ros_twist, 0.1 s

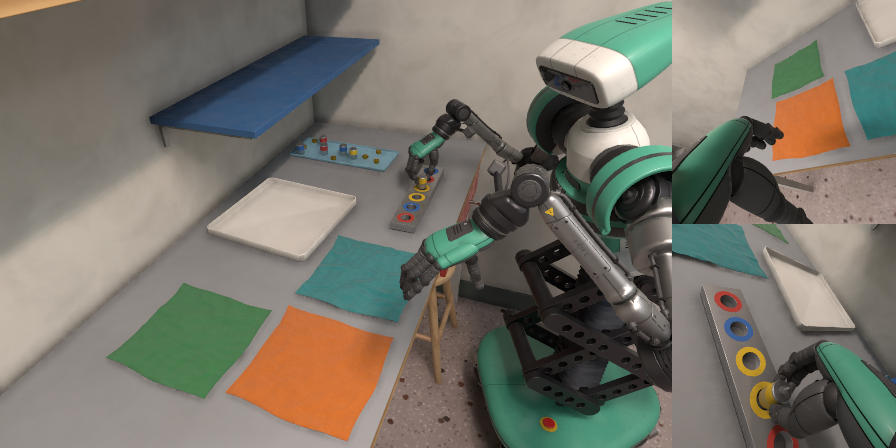R 427 -305 55, 4 2 -100, 94 33 4, 17, tips 14 30 124, 24 65 125, 6 60 125, -10 43 56, -22 42 51. L 473 365 223, 0 0 -100, -100 0 0, 96, tips 15 12 123, 21 -106 124, 4 -106 125, -12 -107 122, -28 -104 102. Base. Camera 601 972 760, 6 -83 -56, -100 -4 -5

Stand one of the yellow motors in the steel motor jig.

right_twist: {linear: {x: 0.000, y: 0.000, z: 0.000}, angular: {x: 0.00, y: 0.00, z: 0.00}}
right_gripper: {position: 0.003}
right_thumb: {thumb_x: 0.000, thumb_y: 0.000, thumb_z: 0.000}
right_index: {index_x: 0.000, index_y: 0.000, index_z: 0.000}
right_middle: {middle_x: 0.000, middle_y: 0.000, middle_z: 0.000}
right_ring: {ring_x: 0.000, ring_y: 0.000, ring_z: 0.000}
right_little: {little_x: 0.000, little_y: 0.000, little_z: 0.000}
left_twist: {linear: {x: 0.000, y: 0.000, z: 0.000}, angular: {x: 0.00, y: 0.00, z: 0.00}}
left_gripper: {position: 0.096}
left_thumb: {thumb_x: 0.000, thumb_y: 0.000, thumb_z: 0.000}
left_index: {index_x: 0.000, index_y: 0.000, index_z: 0.000}
left_middle: {middle_x: 0.000, middle_y: 0.000, middle_z: 0.000}
left_ring: {ring_x: 0.000, ring_y: 0.000, ring_z: 0.000}
left_little: {little_x: 0.000, little_y: 0.000, little_z: 0.000}
cmd_vel: {linear: {x: 0.000, y: 0.000}, angular: {z: 0.00}}
